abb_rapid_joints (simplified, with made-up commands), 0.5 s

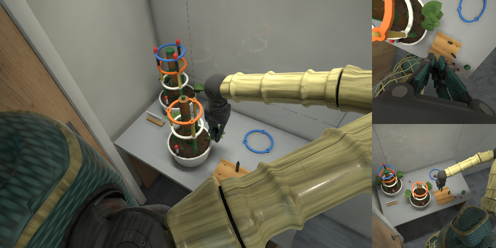R joints 113 52 52 130 -91 -66 77, 551 -198 346, 0 0 -100, -4 -100 0, 11. Torso joints 807. Base. Camera 37 -346 1051, 56 30 -77, 37 -93 -10
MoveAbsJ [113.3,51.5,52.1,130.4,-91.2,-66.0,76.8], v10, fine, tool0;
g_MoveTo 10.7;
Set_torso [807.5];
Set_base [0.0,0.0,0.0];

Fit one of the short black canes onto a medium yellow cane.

MoveAbsJ [117.2,42.2,59.5,126.7,-80.0,-69.3,79.7], v300, fine, tool0;
g_MoveTo 0.0;
